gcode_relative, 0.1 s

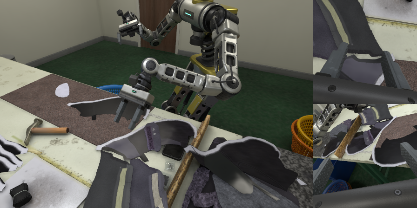R 407 -52 1024, 13 95 -29, 92 -23 -32, 110. L 531 459 898, 56 47 -68, 63 -78 -1, 55. Camera 567 938 1314, -24 -77 -59, -96 29 1

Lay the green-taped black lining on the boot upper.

T1 G91 G1 X0.0 Y0.1 Z0.0
T2 G91 G1 X6.9 Y3.3 Z-7.8 A-0.1 B-0.3 C3.8 S54.8
